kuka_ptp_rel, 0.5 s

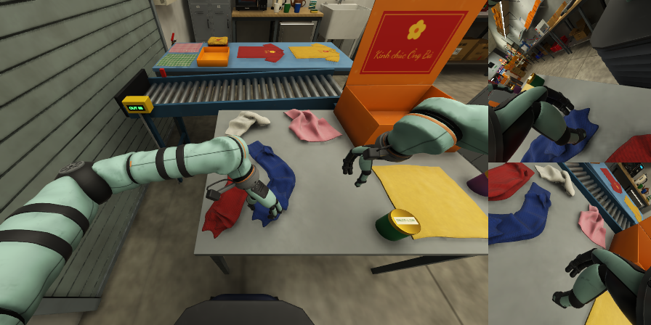R joints 130 92 -122 124 -113 67 -141, 466 -294 109, -31 0 -95, 95 -1 -31, 40, tips 13 13 104, 18 66 105, 3 65 105. L joints 80 36 -63 107 115 -77 -12, 397 -49 43, 0 0 -100, 40 92 0, 38, tips 13 -14 104, 17 -65 105, 3 -64 105. Torso joints 150. Base. Head 0 36. Camera 212 -2 475, 64 0 -77, 0 -100 0

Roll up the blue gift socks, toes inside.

R: PTP_REL {A1 -0.14, A2 0.34, A3 0.05, A4 -0.26, A5 0.61, A6 -0.35, A7 -0.97}
R: GRIP(40.2)
L: PTP_REL {A1 -2.74, A2 -1.44, A3 -1.20, A4 -1.60, A5 -2.97, A6 1.17, A7 -2.45}
L: GRIP(37.6)
